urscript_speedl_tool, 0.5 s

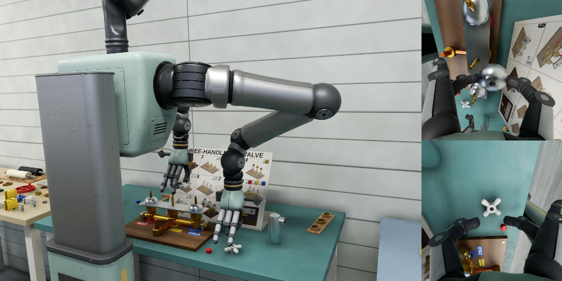R 58 480 1048, -1 100 -5, -39 -5 -92, 39, tips 0 -29 129, 23 102 130, 0 27 130, -23 103 129. L -134 389 1290, -7 100 -5, 46 7 89, 44, tips 0 33 134, 23 -86 142, 0 -28 136, -23 -79 145. Base. Camera 545, -1 17 99, 100 4 0

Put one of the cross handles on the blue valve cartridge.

speedl(in_tool([-0.008, 0.004, 0.102, 0.00, 0.00, 0.00]), a=5) # right
rq_move(193) # right
set_thumb([0.000, 0.009, 0.000]) # right
set_index([0.000, 0.000, 0.000]) # right
set_middle([0.000, -0.009, 0.000]) # right
set_ring([0.000, 0.000, 0.000]) # right
speedl(in_tool([0.013, -0.083, 0.020, -0.01, -0.02, 0.00]), a=5) # left
rq_move(196) # left
set_thumb([0.000, 0.000, 0.000]) # left
set_index([0.000, 0.000, 0.000]) # left
set_middle([0.000, 0.000, 0.000]) # left
set_ring([0.000, 0.000, 0.000]) # left
set_base([0.000, 0.000, 0.000])
